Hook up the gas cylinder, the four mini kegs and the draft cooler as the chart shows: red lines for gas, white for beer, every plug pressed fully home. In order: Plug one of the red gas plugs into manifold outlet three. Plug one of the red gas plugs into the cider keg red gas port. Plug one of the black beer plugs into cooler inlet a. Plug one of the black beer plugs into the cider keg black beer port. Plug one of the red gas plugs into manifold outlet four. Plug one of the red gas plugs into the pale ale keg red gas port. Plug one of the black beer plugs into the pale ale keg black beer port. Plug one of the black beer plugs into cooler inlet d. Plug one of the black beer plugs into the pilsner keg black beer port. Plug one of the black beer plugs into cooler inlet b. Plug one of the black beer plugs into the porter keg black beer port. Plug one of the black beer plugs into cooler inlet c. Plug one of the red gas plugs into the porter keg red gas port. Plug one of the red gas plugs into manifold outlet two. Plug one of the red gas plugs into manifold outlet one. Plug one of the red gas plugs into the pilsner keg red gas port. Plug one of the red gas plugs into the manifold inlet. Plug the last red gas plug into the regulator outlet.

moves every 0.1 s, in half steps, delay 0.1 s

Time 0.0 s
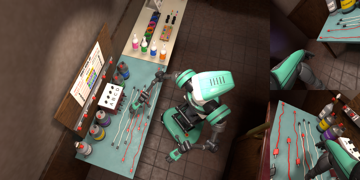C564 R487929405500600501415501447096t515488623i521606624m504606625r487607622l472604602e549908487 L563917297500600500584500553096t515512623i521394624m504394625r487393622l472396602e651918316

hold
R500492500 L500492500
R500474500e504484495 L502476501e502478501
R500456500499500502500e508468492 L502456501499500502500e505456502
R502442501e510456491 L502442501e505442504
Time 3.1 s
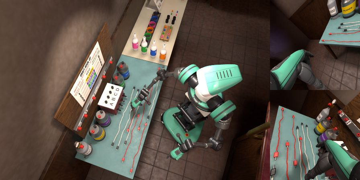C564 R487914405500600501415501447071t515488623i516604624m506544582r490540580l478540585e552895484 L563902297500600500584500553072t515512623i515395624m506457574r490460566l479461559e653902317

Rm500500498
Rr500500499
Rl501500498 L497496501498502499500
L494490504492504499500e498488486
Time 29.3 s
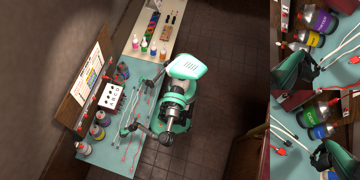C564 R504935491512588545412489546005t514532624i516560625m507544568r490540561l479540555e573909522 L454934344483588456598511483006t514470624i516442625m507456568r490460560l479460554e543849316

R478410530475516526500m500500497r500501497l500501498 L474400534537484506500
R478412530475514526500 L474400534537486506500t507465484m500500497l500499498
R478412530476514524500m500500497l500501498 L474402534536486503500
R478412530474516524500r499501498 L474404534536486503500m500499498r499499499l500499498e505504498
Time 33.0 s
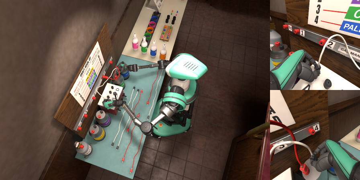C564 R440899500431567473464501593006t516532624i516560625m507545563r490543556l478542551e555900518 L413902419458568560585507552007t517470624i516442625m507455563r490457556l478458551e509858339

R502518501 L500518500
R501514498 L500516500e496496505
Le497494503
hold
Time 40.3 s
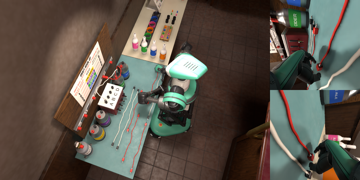C564 R553961548523570567406500533022t515521624i515573625m506543574r490541566l479539560e617879555 L518961439478571433594499467022t515479624i515428625m506456574r490460566l479460560e503877414

R500506500t500503500i500496500 Lt500497500i500505500
Rt500503500i500496500 Lt500497500i500505500
Rt499503500i499496500 Lt500497500i500505500
Rt499504500i499496500 Lt500497500i500505500
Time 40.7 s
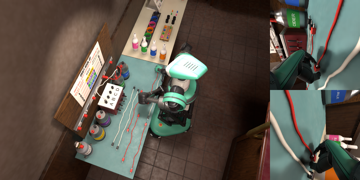C564 R553962547523570567406500533016t516525624i516569625m506543574r490541566l479539560e617880555 L518963439478571433594499467016t515476624i516434626m506456574r490460566l479460560e504878414

Ri500496500 Lt500496500i500505500
Rt500504500i500495500 Li500506500
Rt500504500i500495500 Lt500496500i501506500
R500496500500502500500t500504500i500495500 L500496500t499500500i500502499
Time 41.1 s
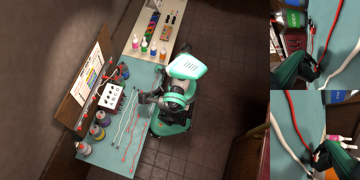C564 R553962547523570567406500533010t515529624i515564625m506543574r490541566l479539560e617880555 L518963439478571433594499467010t515473624i516439626m506456574r490460566l479460560e504878414

R495482496497504503500t500501500i500498500 L499480506498504499500t501486496i502514494m500500499r500500499l500500499
R488462492492504508500t501513496i502486495m500500499r500500499l500500499 L498460514498508499500t503472490i505526487m500500497r500500497l500500497
R474442490485508513500t503527489i505473488m500500497r500500497l500500497 L493432525500514500500t505463483i507534481e484450511
R461430489481510518500t505536483i507466481l501500497 L490412533500520500500i507532482m500500497r500500497e480434511
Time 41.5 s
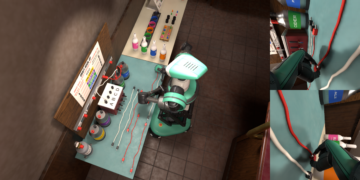C564 R552959547523572565406498535007t515530624i515562626m506543574r490541566l479539559e617878556 L518959440476571433594499465007t515472624i516442625m506456573r490460565l479460559e503876414

R447428492478512521500i507467482m500500497r500500497 L488398541500526500500t505464484i507533482m500500497r500500497l501499498e479422508
R440436493477514523500t505535483i506466481m500500497r500500497l501501498 L485394544500530500500m500500497l501499498e481420503
R435440493476514524500m500500497l500500498 L481392546500532500500i507534481m500500497r500500497l501499498e483414499
R437442494476514524500i507466482m500500497r500500497l500500498 L481392546500532500500m500500497r500500497l500500498e487414494
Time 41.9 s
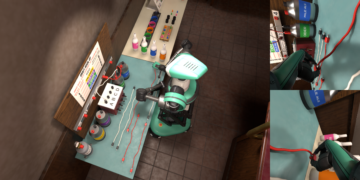C564 R542946545517584552410491543005t514532624i516560625m506544570r490540562l479539556e616872559 L515940448465571439586499449006t515470624i516442625m506456569r490460561l479460556e499861416

R437442494474514524500m500500497r500500497l500500498 L484392545500532500500e489412486
R439442495474514524500 L484392545500532500500m500500497r500499497l500500498e492414479
R440444493476512524500t506535483m500500497r500501497l500501498 L482392545498532499500e495418472
R442444494476512524500 L482392545498532499500m500500497l500499498e498422466
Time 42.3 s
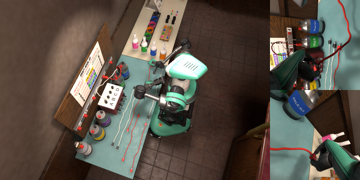C564 R529935542507593535417485554005t514533624i516561625m506544567r490540559l479540554e614869560 L511919458452572449572499431006t515470624i516442625m506456566r490460559l479460553e496844413

R442442494476514524500 L480392544500532500500e498426460
R442442492476514524500m500501498r499501499l500501499 L480394544500532500500m500499498r499499499e500434452
R443442490476514524500 L476392544501532498500e504438447
R446446489474514524500e479510502 L470400543501534498500e502450442
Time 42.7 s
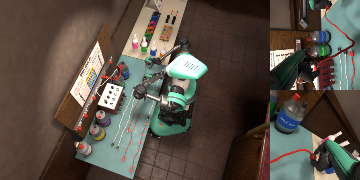C564 R516923540493598519425482564005t514533624i516561625m506544564r490541557l479541552e611869560 L507897467442571461555499416006t515470624i516442625m506455563r490459557l478459552e496829405

R445444491476514524500r500501499l500501499e478508499 L453404547502536501500r500498499e503460435
R445444491476512524500 L439414547502538501500
R445448491477512523500 L422430546501538498500
R444448493477514523500 L410446545501538498500
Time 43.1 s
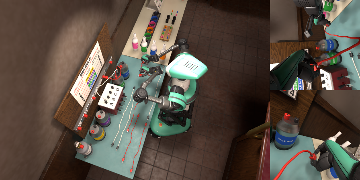C564 R505913538478597504435482574005t514533624i516561625m506545563r490542556l478542551e607872560 L498878477434572476533499405007t515470624i516442625m506455563r490457556l478458551e497820393

R442448492476514524500 L396466541501538498500e494516449
R442448492476514524500 L389482538502536501500e493522457
R441450491476514524500 L386494535502534501500e492528470
R436454491476514524500 L386502535501534498500e491528485
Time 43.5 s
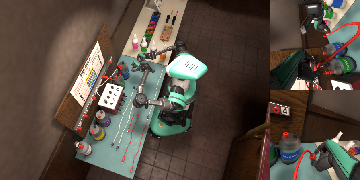C564 R493902535462592491445486582005t514533624i516561625m506545563r490543556l478542551e600878558 L478869487431572494507499400007t514470624i516442625m506455563r490457556l478458551e496822383

R431460489476514524500 L386506539501534498500e490528507
R426468484476512524500 L391508548503532499500e490528526
R417482480477512523500 L403512560503528499500
R414496477478512521500 L416516570501524498500t507464484i507533482
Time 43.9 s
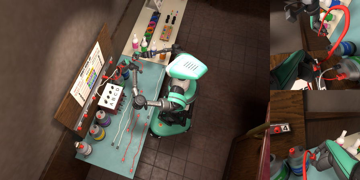C564 R478894533446582480455492589005t514533624i516561625m506545563r490543556l478542551e589885554 L456869496432572510484499401007t514470624i516442625m506455563r490457556l478458551e494827384

R422502478483510519500 L436516570500520500500
R436508482487508514500 L453516560500514500500
R456506491491506509500 L471512546502510501500
R472504494495506506500e480504487 L482510531502506501500
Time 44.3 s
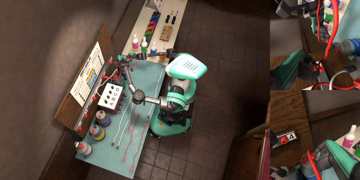C564 R462893529435572474462499592005t514533624i516561625m506545563r490543556l478542551e577891546 L441871509434573520471500404007t516470624i516442625m506455563r490457556l478458551e493835398

R487502499 L493508516500504500500
hold
hold
hold
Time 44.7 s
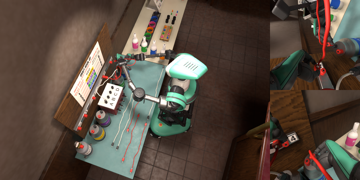C564 R458894528433569474464500593005t514533624i516561625m506545563r490543556l478542551e574892544 L439873513435573522468500405007t516470624i516442625m506455563r490457556l478458551e494838404

hold
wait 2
Rt507535483r500501500
hold
hold
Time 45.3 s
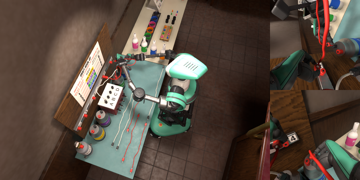C564 R458894528433569474464500593005t515533624i516561625m506545563r490543556l478542551e574892544 L439873513435573522468500405007t516470624i516442625m506455563r490457556l478458551e494838404

hold
hold
hold
hold
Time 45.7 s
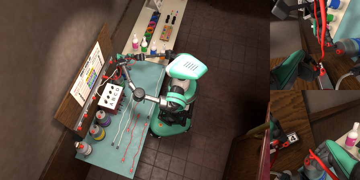C564 R458894528433569474464500593005t516532624i516560625m506545563r490543556l478542551e574892544 L439873513435573522468500405007t517470624i516442625m506455563r490457556l478458551e494838404

Lt503465484
hold
hold
hold
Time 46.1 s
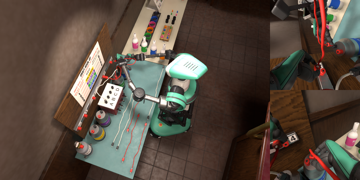C564 R458894528433569474464500593005t516532624i516560625m506545563r490543556l478542551e574892544 L439873513435573522468500405007t516470624i516442625m506455563r490457556l478458551e494838404

hold
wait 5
R487500494 L498514499
R473502488 L497530501501500498500
R462504483 L495544502
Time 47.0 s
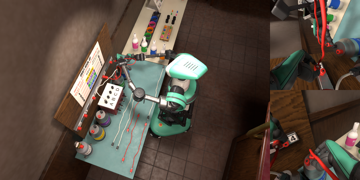C564 R457894528433569474464500593005t516532624i516560625m506545563r490543556l478542551e574892544 L439873513435573522468500405007t516470624i516442625m506455563r490457556l478458551e494838404

R460506482 L494546504499498497500
R467510485501500503500 L491538505e503510512
R478512490 L491526505
R491514496 L491510505
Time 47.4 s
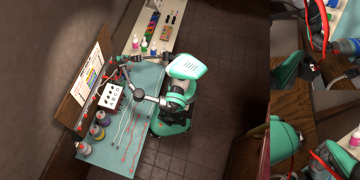C564 R449896524432569474464500593005t516532624i516560625m506545563r490543556l478542551e567892539 L438882514436574521469500405007t516470624i516442625m506455563r490457556l478458551e494842406

R496512498 L491504505
R500514500 L487498505
R500516500t504535483 L485498504
R500518500 L485500504
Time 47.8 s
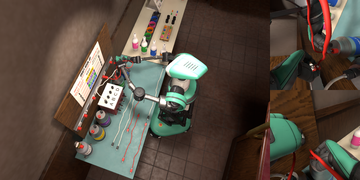C564 R448898524432569474464499593005t516532624i516560625m506545563r490543556l478542551e567893538 L435884515436574521469500405007t516470624i516442625m506455563r490457556l478458551e495844408

R500516500 L488500503
R503512499 L491500500500500500500
hold
L496500500
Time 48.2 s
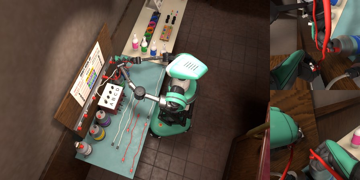C564 R448901524432568475464499593005t517532624i516561625m506545563r490543556l478542551e568894538 L434884516436574522468500405007t515470624i516442625m506455563r490457556l478458551e495845411

R498506499
hold
hold
hold
